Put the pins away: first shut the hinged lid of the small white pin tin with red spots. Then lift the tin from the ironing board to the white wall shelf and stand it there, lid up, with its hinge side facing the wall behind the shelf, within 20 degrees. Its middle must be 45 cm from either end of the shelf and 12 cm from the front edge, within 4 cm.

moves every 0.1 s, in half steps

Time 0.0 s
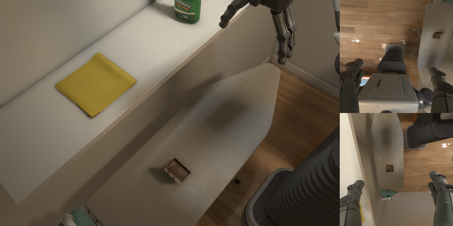C558 R540597356500600500574500432126t500425646i512574647m488574647e597573423 L611586280500600500426500568126t500575645i512426647m488426647e699559264

R504496500 L504498500
R504500500 L504502500e493508492
R504510500e500512500 L504510500e487524473
R504522500e500524500 L504520500e481542463
R503532498e501536497 L503532498e477558460
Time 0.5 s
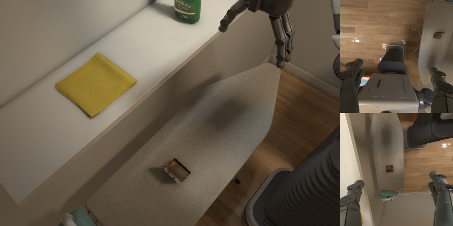C558 R540601356500600500574500432126t500425646i512574647m488574647e597575423 L611590280500600500426500568126t500575645i512426647m488426647e697564259

R502540499e499544498 L503542498e476566463
R502548499e498548501 L503550498e478568462
R504546500e498546501 L503548501e480562470
R504538500e499544498 L503540501e483556478
R505538501e498544497 L505538501e483556482
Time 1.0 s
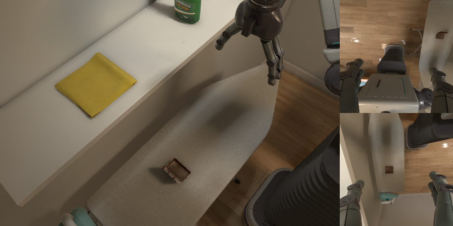C558 R540614355500600500574500432126t500425646i512574647m488574647e597587423 L610603279500600500426500568126t500575645i512426647m488426647e692581250

R505538501e496544498 L504538500e483554482
R504536500e495544496 L504536500e484552484
R502536499e495542496 L504538500e484552484
R502538499e495544496 L503542498e483554482
R504534500e497544495 L503536501502500499500e482552485
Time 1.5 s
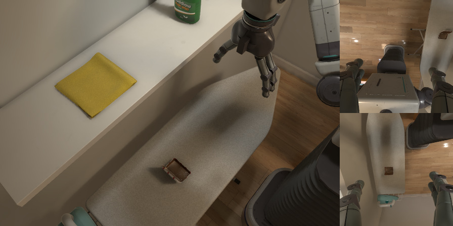C558 R539626355500600500574500432126t500425646i512574647m488574647e596599423 L610614279500600500426500568126t500575645i512426647m488426647e688595245

R504538500502500499500e496546498 L504538500e481554483
R505540501e496546498 L505540501e484552484
R504538500e496546498 L504538500e487546489
R504536500e498546497 L504538500e491544492
R505538501e498548497 L505538501e491544492
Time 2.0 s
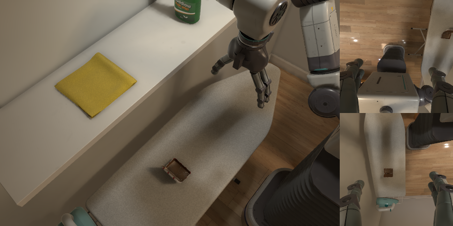C558 R540637355501600501574500432126t500425646i512574647m488574647e596612422 L610626279501600501426500568126t500575645i512426647m488426647e685609241

R505538501e497548499 L505538501e492542493
R505534501e496548498 L505536501e493540492
R505526501498500501500e500544496 L506528503e492538498
R506518503e500538493 L507516505498500501500e491532501
R507506505e500520496 L507506505e495516503
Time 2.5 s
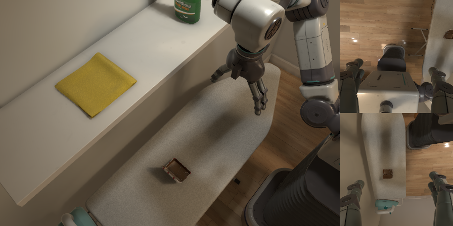C558 R540645355501600500574499432126t500425646i512574647m488574647e596624421 L610633279500600500426500568126t500575645i512426647m488426647e683619239

Re499504498 L506498503
R505496501
hold
hold
R511516512500490507500t500501500i500499500m500499500e493526527
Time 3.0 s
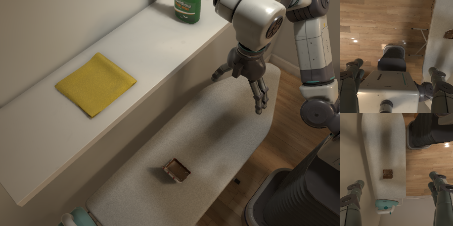C558 R541645356500600500574500433126t500425646i512574647m488574647e596625421 L611633280500600500426500568126t500575645i512426647m488426647e684619240

R523532528500478516500t500507500i500493500m500493500e499550554
R530550545501466522500t500508501i500496501m500496501
R532564551504456528500t500509503i500493502m500493502
R524570546506448527500t500499499i500500499m500500499
R513572539509444525500t500501499i500498499m500498499
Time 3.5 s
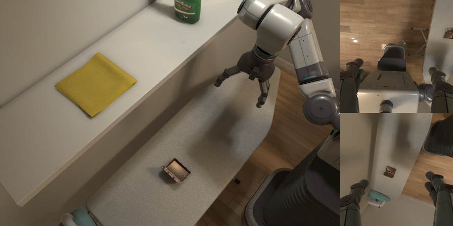C558 R546661368478597498592520466117t500433647i512567648m488567648e599646440 L611633280500600500426500568126t500575645i512426647m488426647e684619240

R502572527512444521500i500499499m500499499e503588545
R492572518514444517500t500503499i500497499m500497499e514572533
R485568513515444514500t500509502i500492502m500492502e509564525
R477564508514444513500t500524503i500481503m500481503e504560519
R469562502516444512500t500501500i500498500m500498500
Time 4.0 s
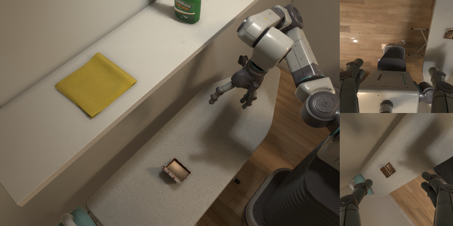C558 R541680372465594494592535519091t500447648i512555649m488555649e601666449 L611633279500600500426500568126t500575645i512426647m488426647e684619240

R462564499518442511500t500508500i500493500m500493500
R457562493518442508500t500487497i500510497m500510497
R454560487517442506500i500507498m500507498
R451558482517442506500
R446558478517442506500
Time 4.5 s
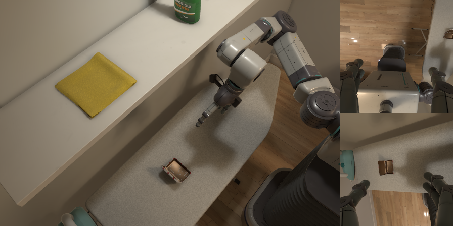C558 R528698368464593490564533569109t500436646i512562647m488562647e597674450 L611633280500600500426500568126t500575645i512426647m488426647e683619240

R442556476517442506500
R439554475516442507500
R438552473515442505500e449514483
R436552472515442505500
R434552469515442505500
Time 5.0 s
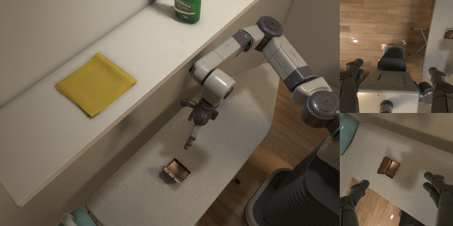C558 R512712362466593485522523595110t500436645i512563646m488563646e584676446 L611633280500600500426500568126t500575645i512426647m488426647e684619240

R433552467515440505500
R432550465514440508500
R429550465514440508500
R431550464513440506500
R432548465511442507500
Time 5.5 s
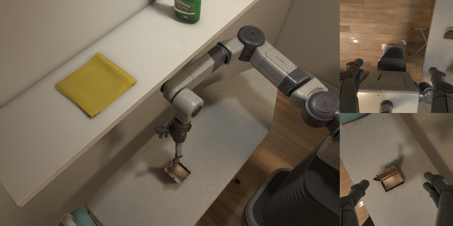C558 R492726352472594480467510594110t500436645i512563646m488563646e568679437 L611633279500600500426500568126t500575645i512426647m488426647e684619239

R432548465509442508500
R434546466509444508500
R450534473508456509500
R466522480506468506500
R486508492502484503500
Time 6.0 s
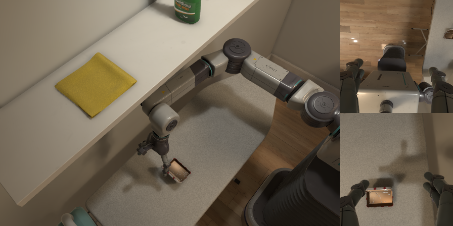C558 R476738344477594476428500569110t500436645i512563646m488563646e556684427 L610633279500600500426500568126t500575645i512426647m488426647e684619239

hold
hold
hold
hold
R502498499
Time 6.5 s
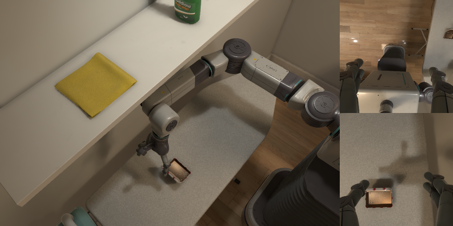C558 R476738344477594475428500569110t500436645i512563646m488563646e556684426 L611633280500600500426500568126t500575645i512426647m488426647e684619239

R503496498
R504494500
hold
hold
hold
hold
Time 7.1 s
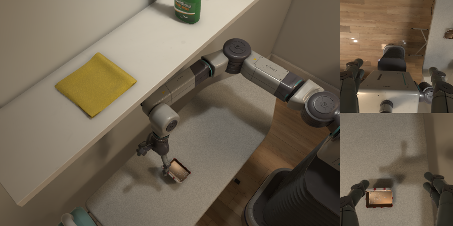C558 R476738344476594475428500569110t500436645i512563646m488563646e556684426 L611633280500600500426500568126t500575645i512426647m488426647e684619239

R501518497
R499538494501500502500
R502552499
R510550506
R526534522497500502500
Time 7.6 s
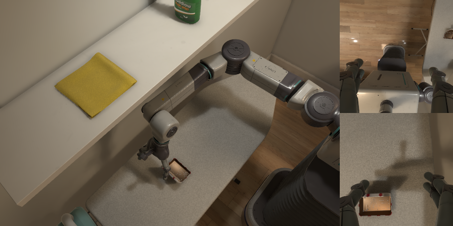C558 R476749344476594476428499569110t500436645i512563646m488563646e555685426 L610633279500600500426500568126t500575645i512426647m488426647e684619239

R537508536496500505500e538486538
R545496546492500509500
R546494545486500512500
R541502539486500512500
R535512533485500513500
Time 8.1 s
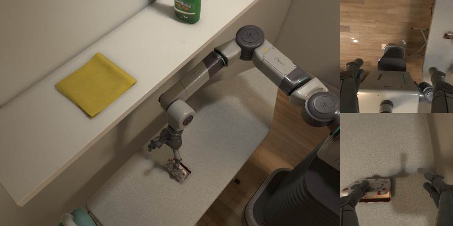C558 R485750354469590469428499570110t500436645i512563646m488563646e570679438 L611633280500600500426500568126t500575645i512426647m488426647e684619239

R528520528486500512500
R523524524488500511500
R518524515489498509500
R513520511492498507500
R506498503496500505500
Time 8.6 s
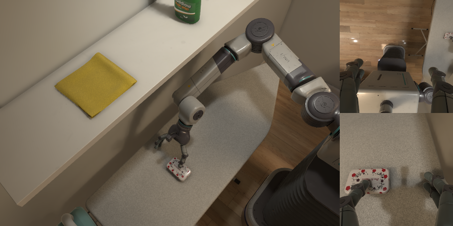C558 R491757360460582459428499569110t500436645i512563646m488563646e580676444 L611633280500600500426500568126t500575645i512426647m488426647e684619239

R505478493498500504500
R514474476499496505500
R526482462501492506500e497502499
R533488453502492508500e491502496
R533494453502492508500e487500494
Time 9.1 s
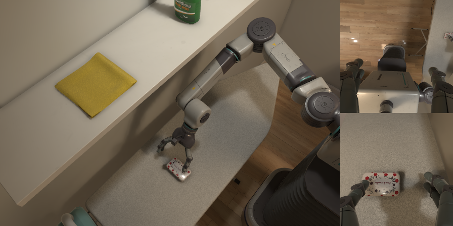C558 R495753352458580457425496566110t500436645i512563646m488563646e580676444 L611633279500600500426500568126t500575645i512426647m488426647e684619239

R532496459501492506500
R525498467502494503500
R513496483501496502500
hold
R503496501
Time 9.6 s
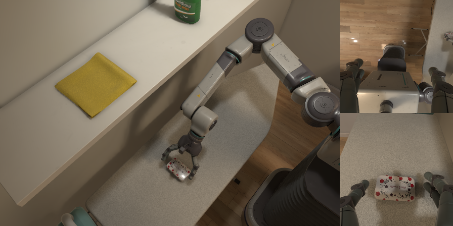C558 R500753346457579456422493562110t500436645i512563646m488563646e578676443 L611633279500600500426500568126t500575645i512426647m488426647e684619239

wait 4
R504496500
hold
hold
hold
R504510502500502500500
R504524502
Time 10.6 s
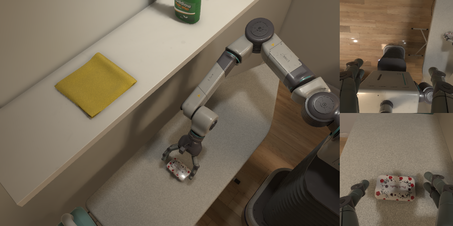C558 R500754346457579456422493563110t500436645i512563646m488563646e578676443 L611633280500600500426500568126t500575645i512426647m488426647e684619239

R504532502
R504528502500502500500
R505516501
hold
hold
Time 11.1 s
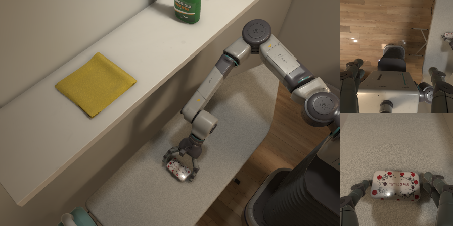C558 R501760346457579456423493564110t500436645i512563646m488563646e576676442 L610633280500600500426500568126t500575645i512426647m488426647e684619239

R503496501
Rt500506501m500494501
Rt500512503m500490502
Rt500512502
Rt500512502m500490501
Rt500512501m500490501
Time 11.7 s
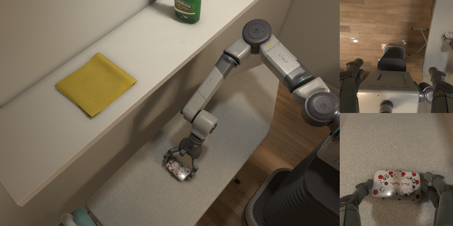C558 R501760346457579457423493564096t500446648i512563646m488555648e576676442 L611633280500600500426500568126t500575645i512426647m488426647e684619239

Rt500512501
Rt500512501
Rt500512501
Rt500512501
Rt500512501
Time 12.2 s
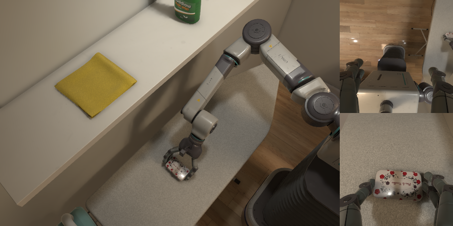C558 R501760346457579456423493564094t500449649i512563646m488557648e576676442 L611633280500600500426500568126t500575645i512426647m488426647e684619239

Rt500513500
hold
hold
R503480501
R504460500
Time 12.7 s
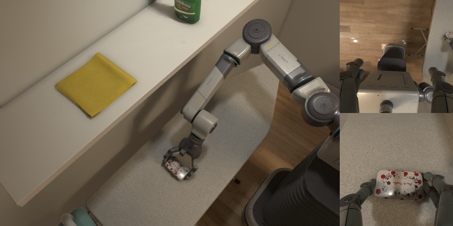C558 R501759346457579457423493564092t500452649i512563646m488559647e577676442 L610633280500600500426500568126t500575645i512426647m488426647e684619239

R508436502498502501500e522498510
R514422504498504501500e531496514
R524408509500508500500e539490517
R535406512500514500500
R541398516500518500500
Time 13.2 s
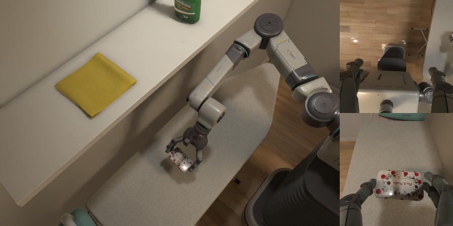C558 R505739348454578459428493569092t500452649i512563646m488559647e587673446 L611633280500600500426500568126t500575645i512426647m488426647e684619239

R544402516500518500500
R545398518499520498500e546490513
R545398518499520498500e543492510
R542400517500520500500e534492506
R541400516500520500500
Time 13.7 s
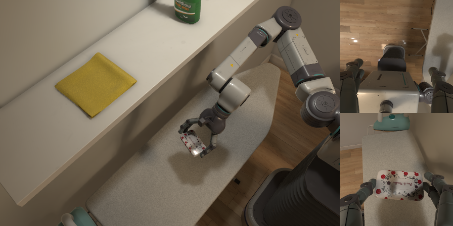C558 R516712353447579468442494581092t500452649i512563646m488559647e600669449 L611633280500600500426500568126t500575645i512426647m488426647e684619240

R539398517500520500500
R539396517500522500500
R538396515500522500500
R537398516499522498500
R535396517499524498500e492474491
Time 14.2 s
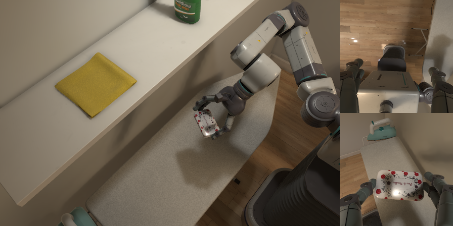C558 R525688357442579478457494590092t500452649i512563646m488559647e605664449 L611633280500600500426500568126t500575645i512426647m488426647e683619240

R531398514500524500500e468484488
R530396513500524500500e466474485
R527394515500524500500
R524392514500526500500
R523392512500528500500
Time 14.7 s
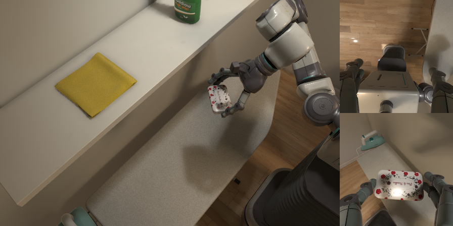C558 R533658362439579493481495598092t500452649i512563646m488559647e601653444 L610633280500600500426500568126t500575645i512426647m488426647e683619240

R517392509500530500500e508424461
R508390509498532501500e501426453
R494394506498534501500e502424448
R484396504500536500500e492424438
R473412497501534502500e486432436
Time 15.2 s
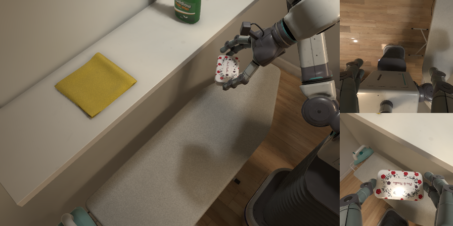C558 R534632365440579509508495600092t500452649i512563646m488559647e601632431 L611633280500600500426500568126t500575645i512426647m488426647e683619240

R462430494499530503500e479446439
R464450493499522503500e472464451
R472472495501516502500e478480466
R487486501
hold
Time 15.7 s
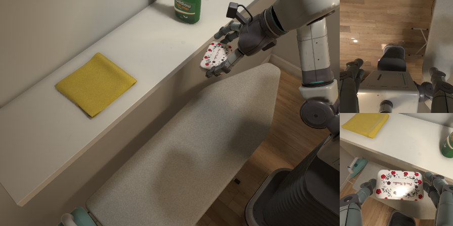C558 R524619363443579522530495595092t500452649i512563646m488559647e597623419 L610633279500600500426500568126t500575645i512426647m488426647e683619240

R505494501
hold
R500498500
R487500505500504500500
R469500513500508500500
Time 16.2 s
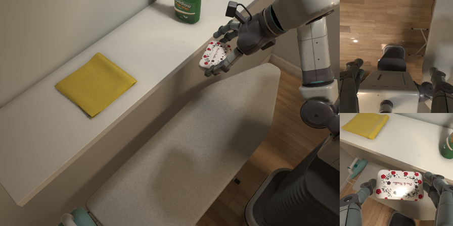C558 R523618364443579523531495595092t500452649i512563646m488559647e596623419 L611633279500600500426500568126t500575645i512426647m488426647e683619240

R444502523498512501500
R426506531498514501500
R418506533500516500500
R413506536501518502500
R413504534501518502500
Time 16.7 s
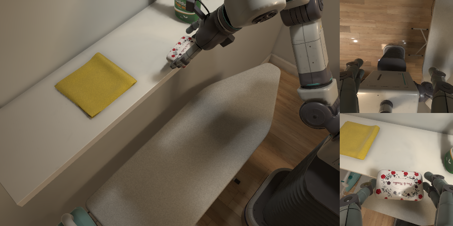C558 R502621372447579530544496590092t500452649i512563646m488559647e589622414 L610633280500600500426500568126t500575645i512426647m488426647e683619240

R415504533501518502500
R412504535501518502500
R416506534501516502500
R428512532499514503500
R444518527499510503500
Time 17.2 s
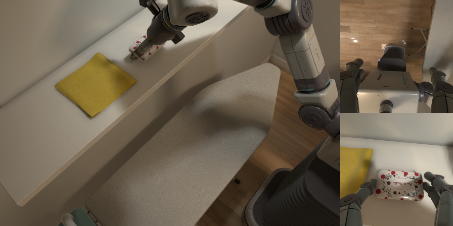C558 R479623381452579538557496582092t500452649i512563646m488559647e578621403 L610633279500600500426500568126t500575645i512426647m488426647e684619240

R465520520501506502500
R485520511
R499510503
R504500500
hold
